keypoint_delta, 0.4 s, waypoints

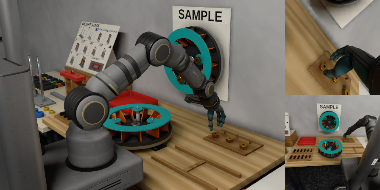R 268 571 1293, 0 100 0, 69 0 72, 42, tips 13 12 104, 18 67 105, 4 67 105. Base. Camera 1430, -1 31 95, 100 4 0

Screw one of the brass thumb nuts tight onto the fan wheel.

R499535500497499497504500503t500500500i500500499m500500500 B500500500
